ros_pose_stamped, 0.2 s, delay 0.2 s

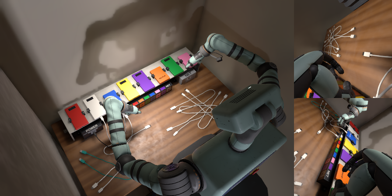R 498 -267 1043, 8 -2 -100, 26 97 0, 11, tips 14 22 90, 14 56 91, 5 37 63. L 499 127 917, 27 -15 -95, 49 87 1, 11, tips 14 -23 91, 14 -56 91, 6 -37 63. Base. Camera -61 446 2074, 44 -32 -84, -56 -83 2
right_pose: {position: {x: 0.4983, y: -0.2668, z: 1.0428}, orientation: {x: 0.129, y: 0.991, z: -0.003, w: 0.043}}
right_gripper: {position: 0.0112}
right_thumb: {thumb_x: 0.0142, thumb_y: 0.0223, thumb_z: 0.0905}
right_index: {index_x: 0.0144, index_y: 0.0558, index_z: 0.0914}
right_middle: {middle_x: 0.0054, middle_y: 0.0366, middle_z: 0.0625}
left_pose: {position: {x: 0.4992, y: 0.1268, z: 0.9170}, orientation: {x: 0.253, y: 0.955, z: -0.036, w: 0.152}}
left_gripper: {position: 0.0106}
left_thumb: {thumb_x: 0.0143, thumb_y: -0.0231, thumb_z: 0.0905}
left_index: {index_x: 0.0144, index_y: -0.0556, index_z: 0.0914}
left_middle: {middle_x: 0.0057, middle_y: -0.0369, middle_z: 0.0625}
base: {forward: 0.0000, left: 0.0000, turn_left: 0.000}

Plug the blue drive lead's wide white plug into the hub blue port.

right_pose: {position: {x: 0.4984, y: -0.2667, z: 1.0427}, orientation: {x: 0.129, y: 0.991, z: -0.003, w: 0.043}}
right_gripper: {position: 0.0114}
right_thumb: {thumb_x: 0.0143, thumb_y: 0.0223, thumb_z: 0.0905}
right_index: {index_x: 0.0143, index_y: 0.0559, index_z: 0.0914}
right_middle: {middle_x: 0.0054, middle_y: 0.0368, middle_z: 0.0630}
left_pose: {position: {x: 0.4520, y: 0.0806, z: 0.8877}, orientation: {x: 0.472, y: 0.868, z: -0.072, w: 0.137}}
left_gripper: {position: 0.0104}
left_thumb: {thumb_x: 0.0145, thumb_y: -0.0228, thumb_z: 0.0903}
left_index: {index_x: 0.0145, index_y: -0.0557, index_z: 0.0913}
left_middle: {middle_x: 0.0057, middle_y: -0.0369, middle_z: 0.0627}
base: {forward: 0.0002, left: 0.0000, turn_left: 0.000}
